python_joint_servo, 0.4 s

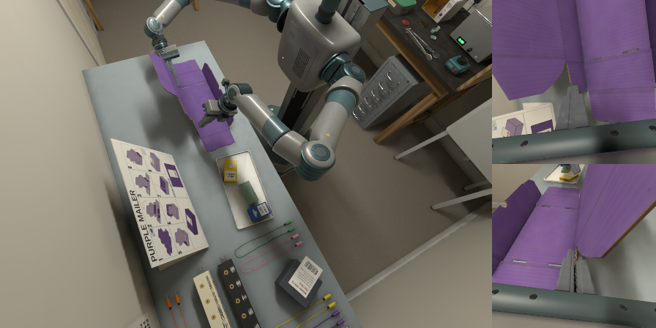R joints 71 62 -79 93 -47 59 -68, 608 -241 36, 4 83 -56, 99 -11 -8, 2. L joints 100 34 -97 121 -113 65 -8, 619 45 100, 47 -31 -83, -85 10 -52, 0. Torso joints 589. Base. Camera 815 545 960, -28 -27 -92, -85 52 11
right.servo_j([1.243, 1.074, -1.374, 1.629, -0.813, 1.033, -1.182])
right.gripper.move(0.002)
left.servo_j([1.739, 0.601, -1.691, 2.103, -1.971, 1.141, -0.137])
left.gripper.move(0.000)
torso.move(0.589)
base.move(0.000, 0.000, 0.000)

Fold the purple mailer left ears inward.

right.servo_j([1.235, 1.071, -1.381, 1.625, -0.827, 1.026, -1.190])
right.gripper.move(0.000)
left.servo_j([1.618, 0.576, -1.718, 2.061, -2.168, 1.090, -0.107])
torso.move(0.590)
